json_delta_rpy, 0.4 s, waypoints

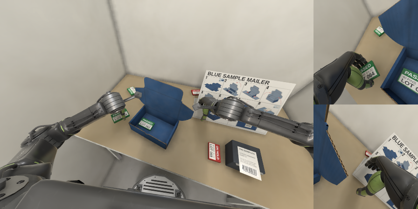R 476 -193 127, 13 1 -99, 99 1 13, 79, tips 15 0 124, 21 94 125, 4 94 125, -12 94 122, -27 92 108. L 422 244 110, 0 0 -100, -78 -62 0, 54, tips 15 -11 125, 21 -79 126, 4 -80 125, -12 -79 121, -27 -77 109. Base. Head 7 49. Camera 100 9 584, 65 8 -75, 12 -99 0

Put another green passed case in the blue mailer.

{"right": {"position": {"x": -0.2, "y": -0.2, "z": 0.1}, "grip": 0.83, "thumb": {"thumb_x": 0.2, "thumb_y": 0.0, "thumb_z": 0.0}, "index": {"index_x": 0.0, "index_y": 0.2, "index_z": 0.0}, "middle": {"middle_x": 0.0, "middle_y": 0.2, "middle_z": 0.0}, "ring": {"ring_x": 0.0, "ring_y": 0.2, "ring_z": 0.0}, "little": {"little_x": -0.6, "little_y": 2.9, "little_z": -1.3}}, "left": {"position": {"x": -18.3, "y": -111.1, "z": 18.2}, "rotation": {"roll": -0.1, "pitch": 0.0, "yaw": -28.7}, "grip": 0.40, "thumb": {"thumb_x": 0.1, "thumb_y": -14.2, "thumb_z": -1.2}, "index": {"index_x": -0.2, "index_y": 10.2, "index_z": -1.1}, "middle": {"middle_x": 0.0, "middle_y": 1.8, "middle_z": -0.2}, "ring": {"ring_x": 0.2, "ring_y": 2.9, "ring_z": -0.4}, "little": {"little_x": 0.1, "little_y": 0.2, "little_z": 0.0}}, "base": {"forward": -0.1, "left": 0.0, "turn_left": 0.0}}
